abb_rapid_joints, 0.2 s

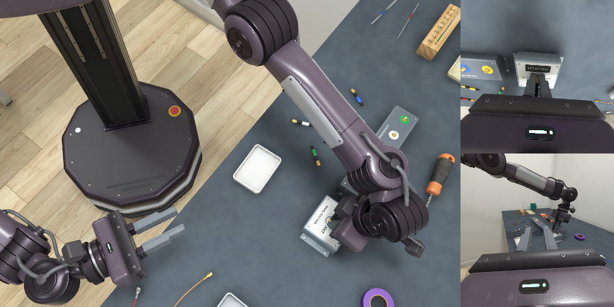R joints 69 6 -109 44 29 62 -98, 554 169 195, -25 97 0, 96 25 12, 24. L joints 66 27 14 8 -17 -92 -154, 589 476 51, -22 -17 -96, 62 -79 -1, 7. Torso joints 752. Camera 736 222 869, -38 9 -92, 22 98 0
T_ROB_R: MoveAbsJ [69.2,5.7,-109.2,44.3,28.7,62.4,-98.0], vmax, fine, tool0;
T_ROB_R: g_MoveTo 24.1;
T_ROB_L: MoveAbsJ [65.6,26.6,14.4,7.5,-17.2,-91.7,-154.0], vmax, fine, tool0;
T_ROB_L: g_MoveTo 7.2;
Set_torso [752.3];

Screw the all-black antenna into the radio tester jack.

T_ROB_R: MoveAbsJ [69.2,5.7,-109.2,44.4,28.8,62.4,-98.0], vmax, fine, tool0;
T_ROB_L: MoveAbsJ [65.7,26.6,14.6,7.6,-16.9,-91.5,-154.0], vmax, fine, tool0;
T_ROB_L: g_MoveTo 17.2;
